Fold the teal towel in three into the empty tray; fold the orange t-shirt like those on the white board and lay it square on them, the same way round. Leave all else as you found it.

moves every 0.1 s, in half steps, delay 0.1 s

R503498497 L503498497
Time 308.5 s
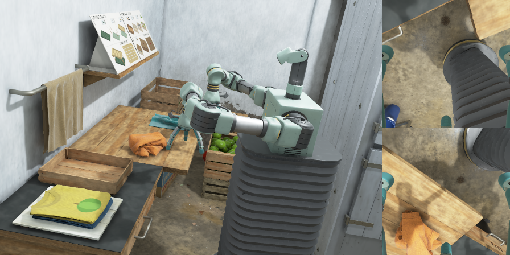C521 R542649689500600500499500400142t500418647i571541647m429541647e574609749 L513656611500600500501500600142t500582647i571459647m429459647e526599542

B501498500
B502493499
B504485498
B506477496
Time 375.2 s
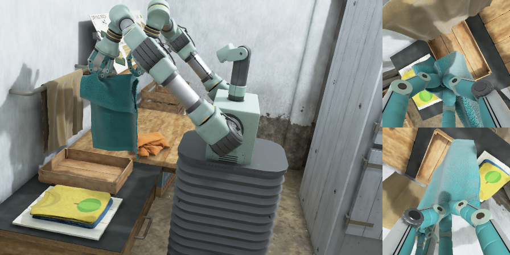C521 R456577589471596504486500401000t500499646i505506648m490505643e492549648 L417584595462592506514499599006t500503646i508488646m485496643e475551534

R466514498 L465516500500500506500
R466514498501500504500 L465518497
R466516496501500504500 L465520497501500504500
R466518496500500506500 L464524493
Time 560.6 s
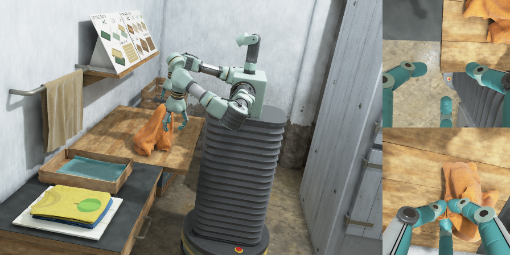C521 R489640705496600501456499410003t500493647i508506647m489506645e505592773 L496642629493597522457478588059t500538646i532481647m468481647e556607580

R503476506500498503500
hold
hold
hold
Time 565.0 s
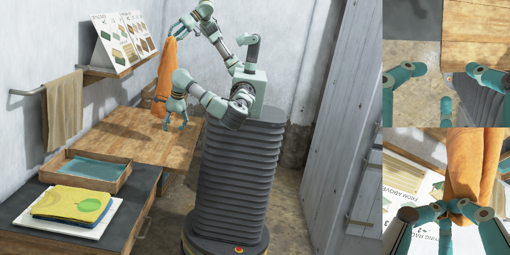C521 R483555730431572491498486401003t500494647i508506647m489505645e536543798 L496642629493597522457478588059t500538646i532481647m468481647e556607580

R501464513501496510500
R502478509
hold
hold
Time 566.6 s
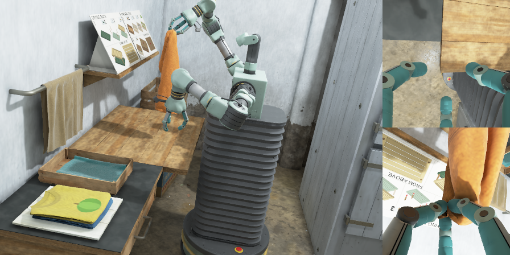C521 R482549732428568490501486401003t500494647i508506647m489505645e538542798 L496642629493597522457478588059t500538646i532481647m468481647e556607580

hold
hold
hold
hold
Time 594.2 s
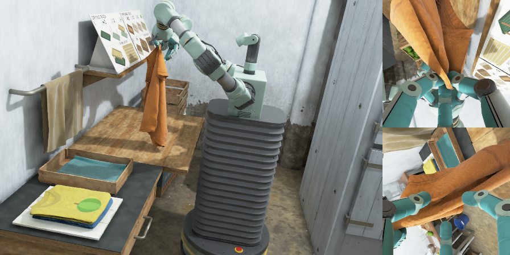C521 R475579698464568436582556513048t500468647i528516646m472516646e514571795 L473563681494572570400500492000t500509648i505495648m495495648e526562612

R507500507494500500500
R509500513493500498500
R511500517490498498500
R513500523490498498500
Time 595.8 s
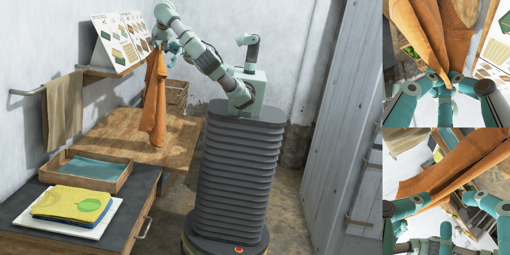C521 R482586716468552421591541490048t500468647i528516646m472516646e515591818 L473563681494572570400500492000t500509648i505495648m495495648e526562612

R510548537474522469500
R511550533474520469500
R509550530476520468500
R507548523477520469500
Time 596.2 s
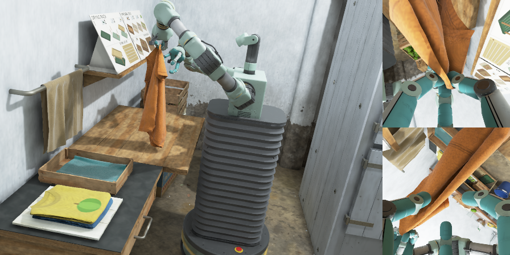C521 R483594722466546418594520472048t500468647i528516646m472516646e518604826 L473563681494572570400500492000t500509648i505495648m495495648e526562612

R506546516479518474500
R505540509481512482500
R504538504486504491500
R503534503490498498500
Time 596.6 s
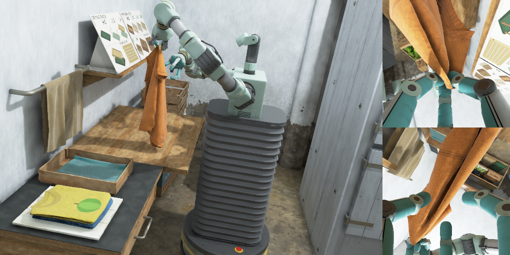C521 R484604724465539415592500462048t500468647i528516646m472516646e521619830 L473563681494572570400500492000t500509648i505495648m495495648e526562612

R501534501491494502500
R501534501493494504500
R503534503493494504500
R504532502493494504500
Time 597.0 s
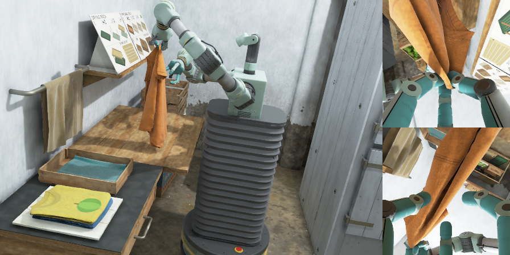C521 R484610724467535412594500465048t500468647i528516646m472516646e523627832 L473563681494572570400500492000t500509648i505495648m495495648e526562612

R504532502491494502500
R503532500491494502500
R501532501491494502500
R501524501493496504500
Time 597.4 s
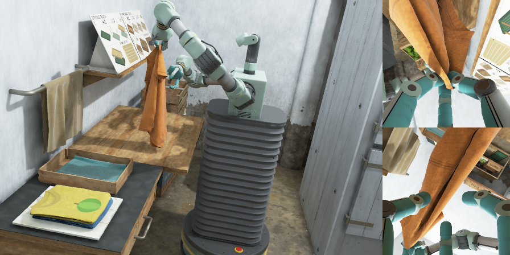C521 R484616724470530409595500468048t500468647i528516646m472516646e526635832 L473563681494572570400500492000t500509648i505495648m495495648e526562612

hold
R504502502499498501500
hold
hold
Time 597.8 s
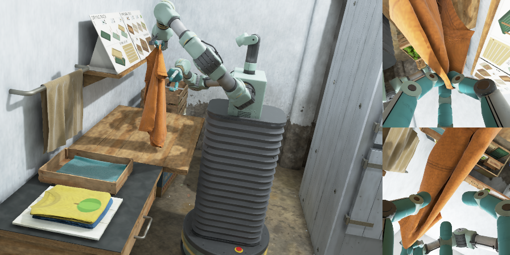C521 R484618724471528408595500470048t500468647i528516646m472516646e527638832 L473563681494572570400500492000t500509648i505495648m495495648e526562612

hold
R501496501 L503496503497502503500
L503496503495506507500
L503494503494512511500
L504494502491516514500
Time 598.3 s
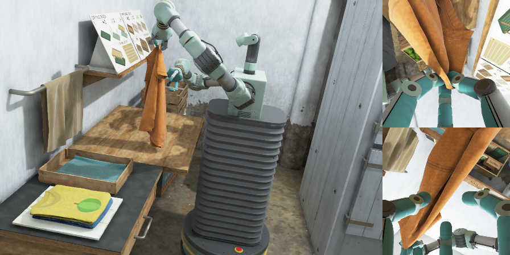C521 R484618724471528408595500470048t500468647i528516646m472516646e527638832 L473563681494573568400497495000t500509648i505495648m495495648e526561613

L504494502488518516500
L506494503486520518500
L504492504486522521500
L504492504485524522500
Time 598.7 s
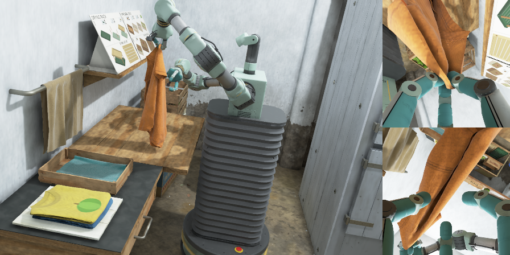C521 R484618724471528408595500470048t500468647i528516646m472516646e527638832 L473563681494577564401488506000t500509648i505495648m495495648e526559615

L503492503483526523500
L503492503482528525500
L504492502483528526500
L506492503482530528500
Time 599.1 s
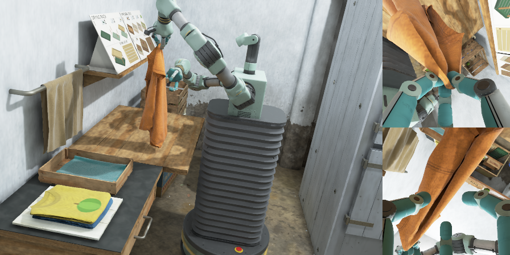C521 R484618724471528408595500470048t500468647i528516646m472516646e527638832 L473562681493582557406475524000t500509648i505495648m495495648e526556618

L506492503482530528500
L503492503482530528500
L504492502482530528500
L504494502480530526500
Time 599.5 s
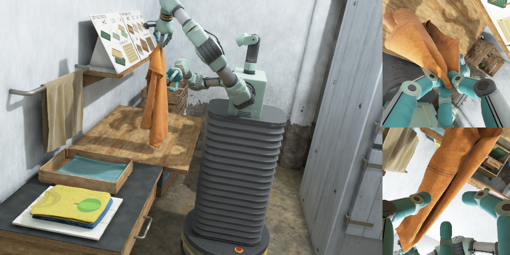C521 R484618724471528408595500470048t500468647i528516646m472516646e527638832 L473561681488586549418464544000t500509648i505495648m495495648e527552621

L504494502480530526500
L506492503483528526500
L506492503483526526500
L506492503485526525500
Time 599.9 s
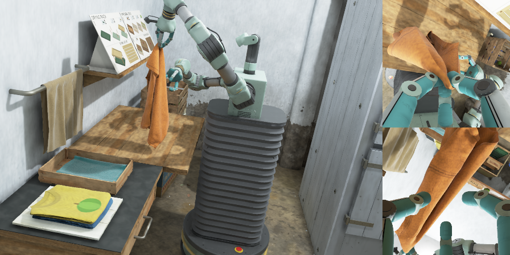C521 R484618724471528408595500470048t500468647i528516646m472516646e527638832 L473560681481589541437457564000t500509648i505495648m495495648e529549623

L504494502485524522500
L504494502486522521500e507488505
L504494502486520518500
L504494502489518515500
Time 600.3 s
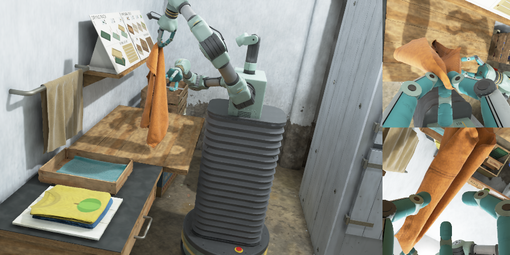C521 R484618724471528408595500470048t500468647i528516646m472516646e527638832 L473560681475590536452456576000t500509648i505495648m495495648e531548623

L504496502492514512500
L503496500494512511500
R503498500 L503496500
hold
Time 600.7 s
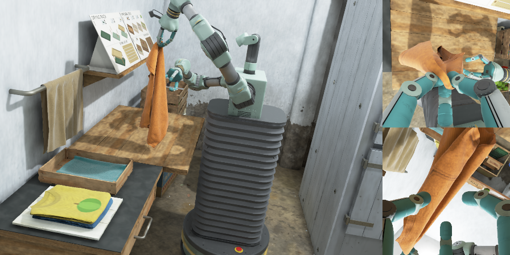C521 R484618724471528408595500470048t500468647i528516646m472516646e527638832 L473559681472590534462457582000t500509648i505495648m495495648e532547622

hold
hold
hold
hold
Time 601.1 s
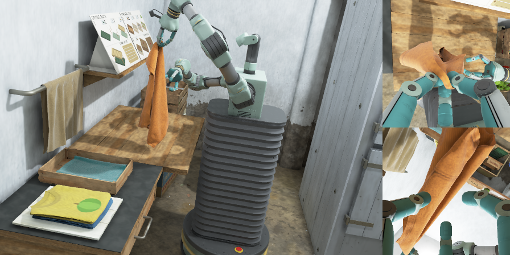C521 R484618724471528408595500470048t500468647i528516646m472516646e527638832 L473559681472590534462457582000t500509648i505495648m495495648e532547622

hold
hold
hold
hold
hold
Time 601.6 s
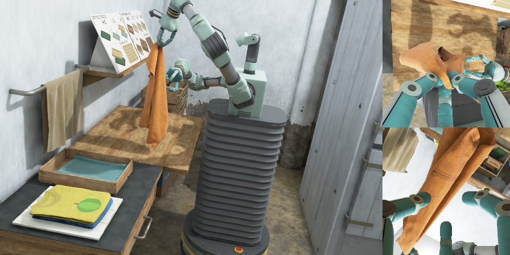C521 R484618724471528408595500470048t500468647i528516646m472516646e527638832 L473559681472590534462457582000t500509648i505495648m495495648e532547622

hold
L503498500499502501500
L503498500497506503500
L504496502496512504500
L504496502494516505500
L504496502491520505500
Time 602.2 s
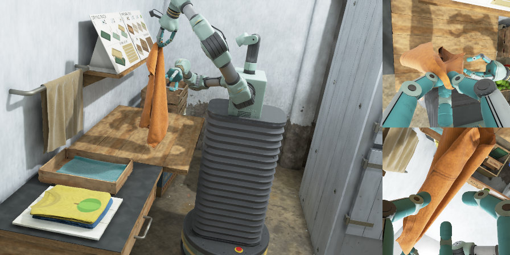C521 R484618724471528408595500470048t500468647i528516646m472516646e527638832 L473559681472590534466458584000t500509648i505495648m495495648e532547623

L503496503490522507500
L503496503488526508500
L503496503488528511500
L504496502488530511500
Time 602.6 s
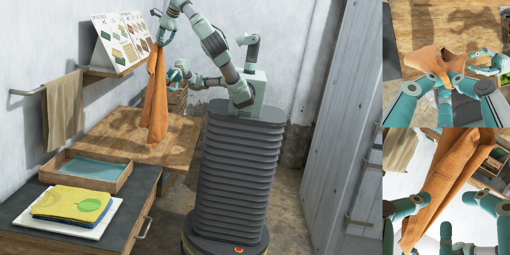C521 R484618724471528408595500470048t500468647i528516646m472516646e527638832 L473559682473591532481462591000t500509648i505495648m495495648e532546624

L504496502485532511500
L504496502485534511500
L503496503485536511500
L503496503485536511500
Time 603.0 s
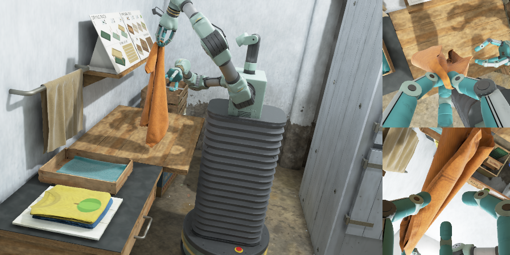C521 R484618724471528408595500470048t500468647i528516646m472516646e527638832 L473559682473592530499469595000t500509648i505495648m495495648e532545625

L503496503484538512500
L504496502484538512500
L504494502484540512500
L504494502484540512500
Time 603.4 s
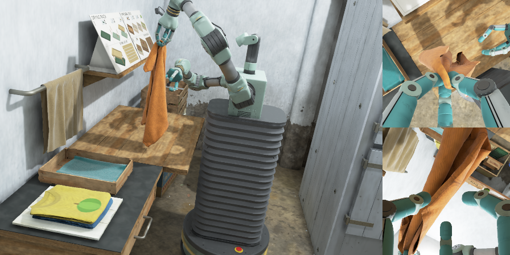C521 R484618724471528408595500470048t500468647i528516646m472516646e527638832 L473559682473592527526480594000t500509648i505495648m495495648e532544627

L504496502484538512500
L504496502485538514500
L504496502484538512500
L503496503484538512500
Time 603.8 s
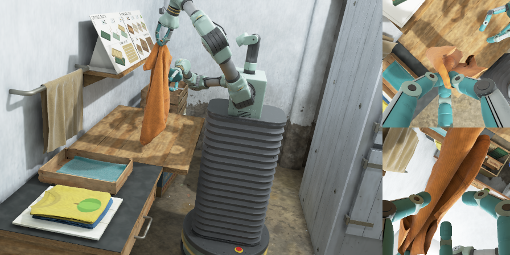C521 R484618724471528408595500470048t500468647i528516646m472516646e527638832 L473558682472593525550492586000t500509648i505495648m495495648e533543628

L503496503484536512500
L503496503485536511500
L504496502485534511500
L504496502487532509500
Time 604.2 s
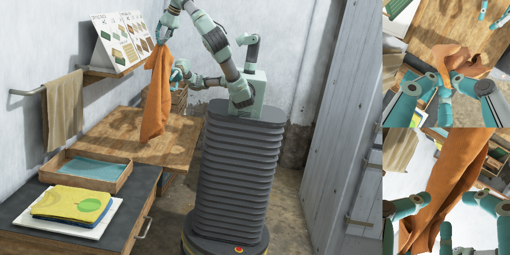C521 R484618724471528408595500470048t500468647i528516646m472516646e527638832 L473558682471593522566503575000t500509648i505495648m495495648e533542629

L504496502488530511500
L504496502490528509500
L504496502491526508500
L503498500490524507500
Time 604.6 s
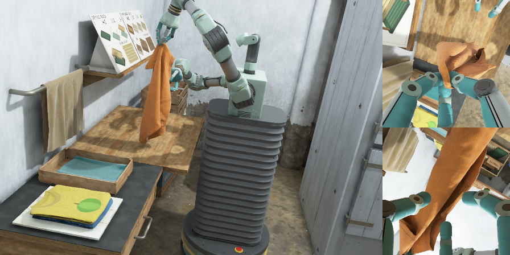C521 R484618724471528408595500470048t500468647i528516646m472516646e527638832 L473558683470593521579513560000t500509648i505495648m495495648e533542629

L503498500491520505500
L504498502493516507500
L504496502496510504500
hold
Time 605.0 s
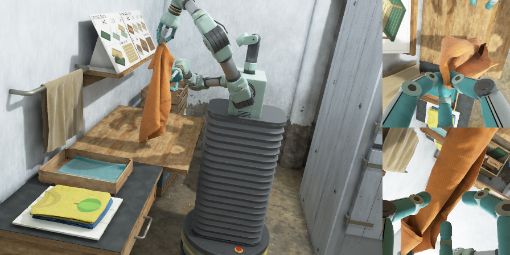C521 R484618724471528408595500470048t500468647i528516646m472516646e527638832 L473558683468593519586519547000t500509648i505495648m496495648e534541629

hold
hold
hold
hold
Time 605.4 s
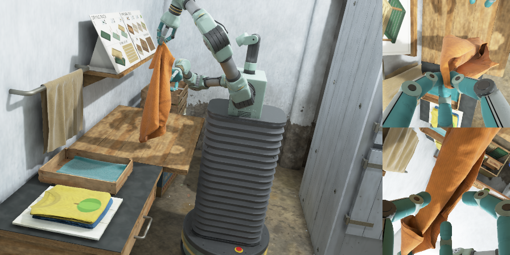C521 R484618724471528408595500470048t500468647i528516646m472516646e527638832 L473558683468593519587520546000t500509648i505495648m496495648e534541629

L503498500
hold
hold
L504498499
hold
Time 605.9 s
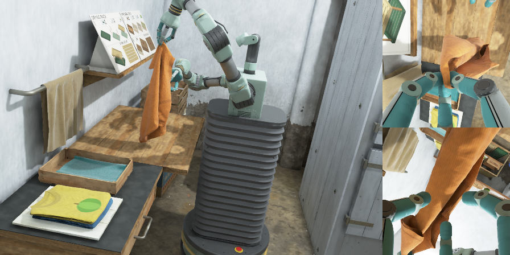C521 R484618724471528408595500470048t500468647i528516646m472516646e527638832 L473558683468593519587520546000t500509648i505495648m496495648e534541629

hold
hold
hold
hold
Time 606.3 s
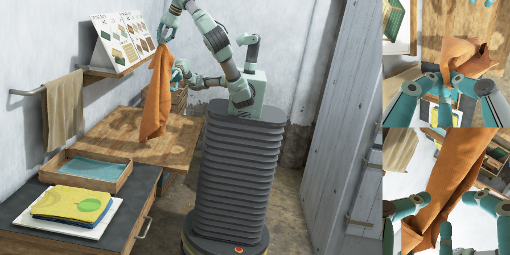C521 R484618724471528408595500470048t500468647i528516646m472516646e527638832 L473558682468593519587520546000t500509648i505495648m496495648e534541629

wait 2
Rt500501500
R506500495t500502500i498499500m502499500
R509502489500498500500t500509498i489494497m511494497
R512504481t500501500i499499500m501500500
R517506477499496501500t500508498i490494497m510495497
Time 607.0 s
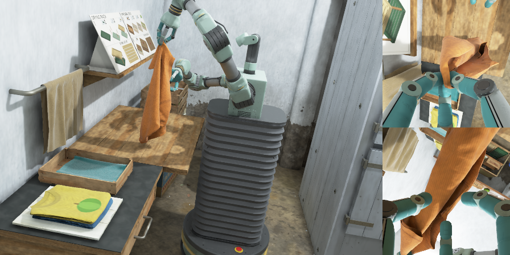C521 R484618724471528408595500470041t500472646i525515646m475514646e527638832 L473558683468593519587520546000t500509648i505495648m496495648e534541629

R520508471499496501500t500497501i503501502m497502502
R520508468499496501500
R520508465500496500500
R521510464499494499500
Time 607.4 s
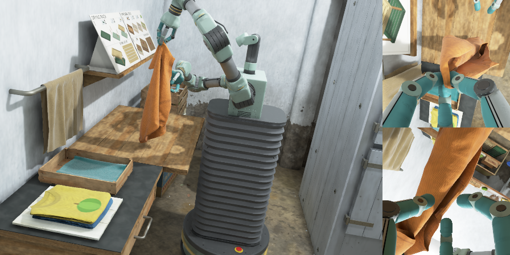C521 R487620719473527407596500472037t500473646i523513646m477513646e526640829 L473558682468593519587520546000t500509648i505495648m496495648e534541629

R523512463497494500500
R524512464497494500500i500501500
R523510466499496501500
R521508467499496501500
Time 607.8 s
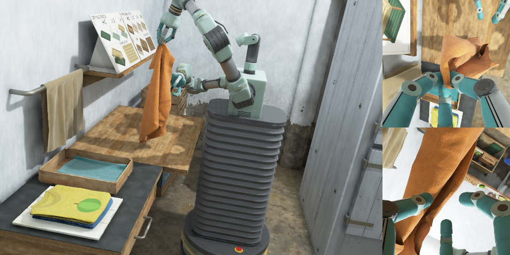C521 R491623711477526406597500476041t500471647i525514647m475514647e523643823 L473558682468593519587520546000t500509648i505495648m496495648e534541629

R518508470499496501500
R518508472499496501500
R515506478500496500500
R514504482
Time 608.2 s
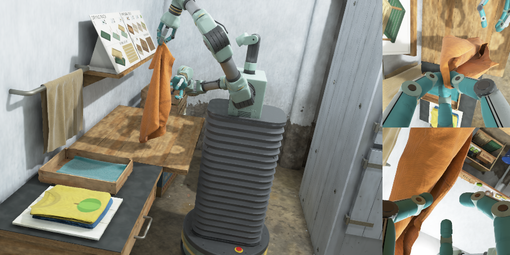C521 R494624706479525406598500478042t500471647i525515647m475514647e522645820 L473558682468593519587520546000t500509648i505495648m496495648e534541629

hold
hold
hold
R502498493i499499500m501499500
R501500486t500504499i495497498m505497498
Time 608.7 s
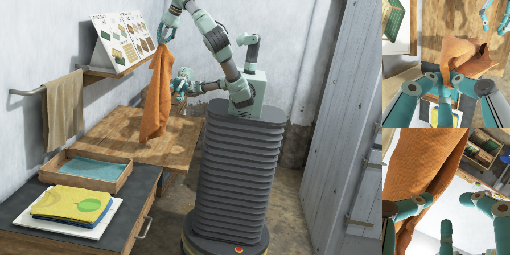C521 R495625704480525405598500479042t500471647i525515647m475514647e521646818 L473558682468593519587520546000t500509648i505495648m496495648e534541629

R498504474t500502500i498499500m502499500
R497506470t500504499i495497498m505497498
R496506463t500499501i501500501m499501501
R496506460t500500501
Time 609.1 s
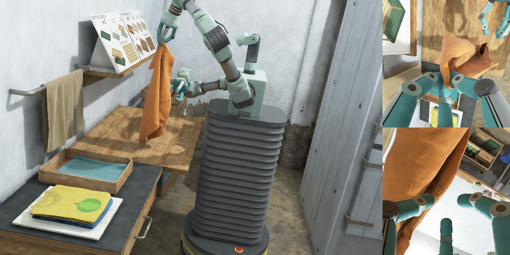C521 R494626700480525405598500479035t500474646i521513646m478512646e520647815 L473558682468593519587520546000t500509648i505495648m496495648e534541629

R495506456
R495508456
R496508455
R496508457
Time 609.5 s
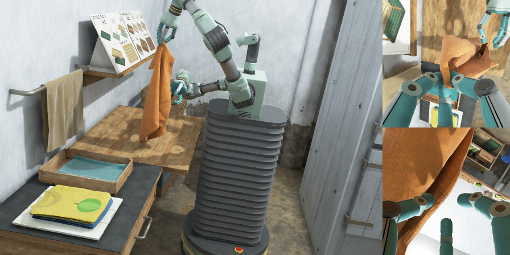C521 R493628692480525405598500479036t500474647i522513647m477513647e517648807 L473558682468593519587520546000t500509648i505495648m496495648e534541629

R496506460
R497504464
R498504472
R500502479
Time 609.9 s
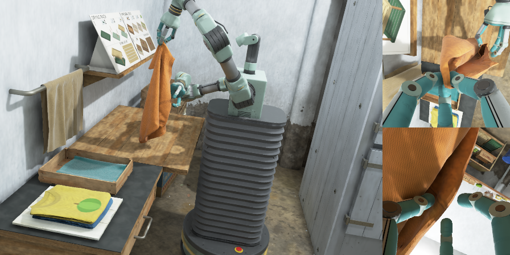C521 R492629685480525405598500479036t500474647i522513647m477513647e515649800 L473558682468593519587520546000t500509648i505495648m496495648e534541629

R501500489
R502498496 L503496503
hold
hold
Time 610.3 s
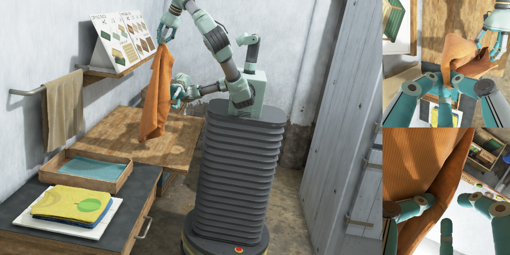C521 R491630682480525405598500479036t500474647i522513647m477513647e514650797 L473558682468593519587520546000t500509648i505495648m496495648e534541629

hold
hold
hold
hold
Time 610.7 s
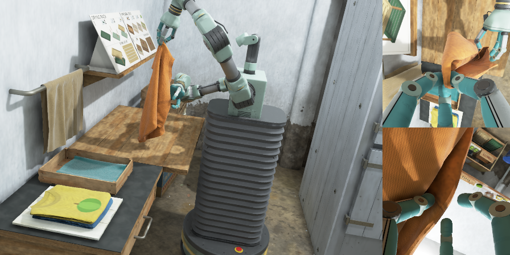C521 R491630682480525405598500479036t500474647i522513647m477513647e514650797 L473558682469593519587520546000t500509648i505495648m496495648e534541629

hold
hold
hold
hold
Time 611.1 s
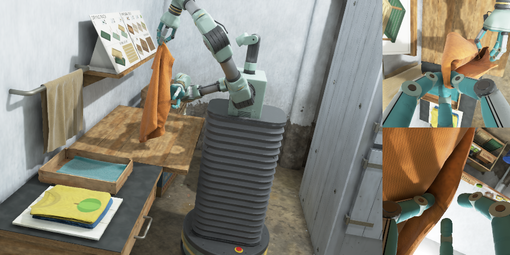C521 R491630682480525405598500479036t500474647i522513647m477513647e514650797 L473558682469593519587520546000t500509648i505495648m496495648e534541629

hold
hold
hold
hold
Rt500503500i498499500m502499500
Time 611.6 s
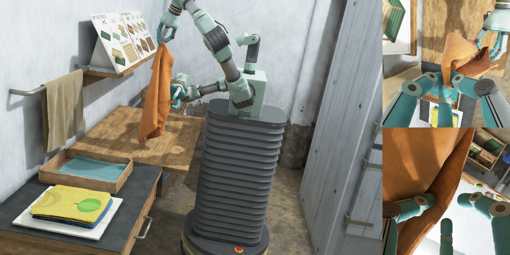C521 R491630682480525405598500479036t500474647i522513647m477513647e514650797 L473558682468593519587520546000t500509648i505495648m496495648e534541629

R501498501t500506500i495498500m505497500
Rt500506500
R500500500t500506500i495497500m505497500
Rt500506500i495497500m505497500
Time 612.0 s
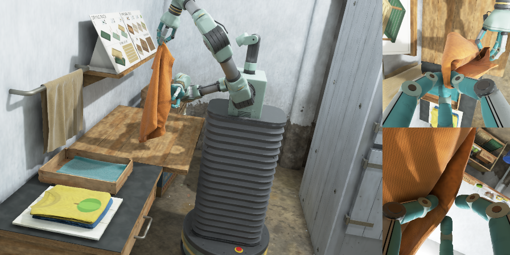C521 R491630682480525405598500479026t500480647i518511647m481511647e514650797 L473558682468593519587520546000t500509648i505495648m496495648e534541629

R501500499t500506500m505497500
Rt500506500i495497500m505497500
R500500500t500506500i495497500m505497500
Rt500506500i495497500m505497500
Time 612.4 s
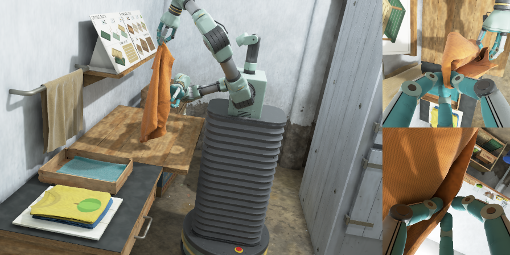C521 R491631681480525405598500479013t500487647i513508647m487508647e514650797 L473558682468593519587520546000t500509648i505495648m496495648e534541629

Rt500506499i495497499m505497499
R501498501t500506499i495497499m505497499
R501500501t500507499i495497499m505497499
R500500500t500502499i495496499m505496499
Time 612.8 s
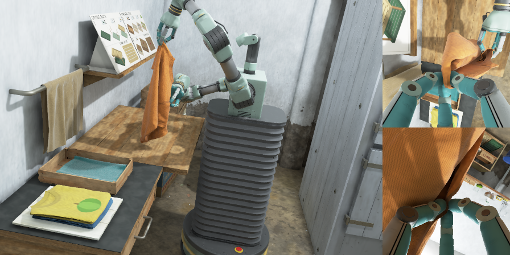C521 R490631681480525405598500479004t500492648i508507647m491506648e514650797 L473558682468593519587520546000t500509648i505495648m496495648e534541629

Ri495495499m506496499
Ri494495499m502498499
Ri494495499
Rt500504498i496497498m504497498
